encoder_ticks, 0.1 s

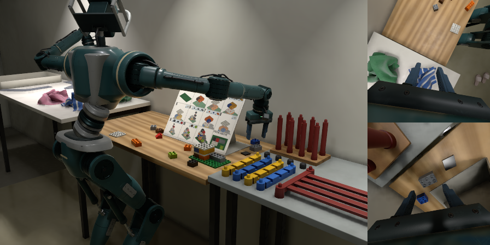R joints 76 59 -87 63 -83 74 -64, 530 -453 67, 7 16 -99, -91 42 1, 67. L joints 98 102 -70 98 114 -113 -70, 285 501 322, 9 -33 -94, -97 -24 -1, 40. Torso joints 338. Base. Camera -785 -1367 584, 66 70 -28, 73 -69 -1
2915,2721,1053,2762,1105,2892,1323,67,3166,3207,1256,3168,3345,767,1255,40,338,0,0,2048

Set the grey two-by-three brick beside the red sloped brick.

2907,2718,1053,2758,1105,2882,1320,67,3166,3207,1256,3169,3345,767,1255,40,338,0,0,2048
